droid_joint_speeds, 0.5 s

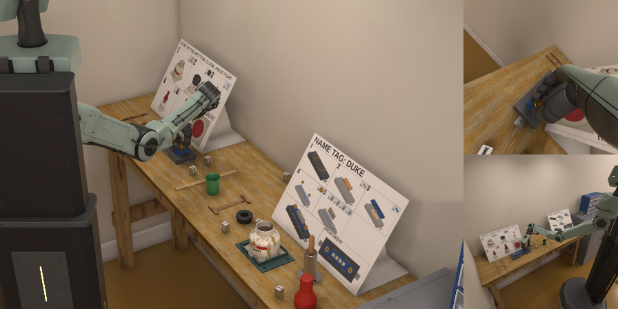R joints 35 45 55 36 -92 -77, 687 -279 58, 0 0 -100, 70 71 0, 16, tips 20 35 149, 31 69 149, 8 71 150, -14 48 77. Torso joints 595. Base. Camera -1559 -460 1366, 86 0 -52, 0 -100 0

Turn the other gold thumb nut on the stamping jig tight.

[-0.04, -0.32, 0.58, -0.24, 0.26, 0.88, 1.00, 0.001, 0.009, -0.004, -0.002, -0.005, -0.002, 0.000, -0.003, -0.003, 0.000, 0.002, -0.009, 0.000, 0.000, 0.000, 0.000]
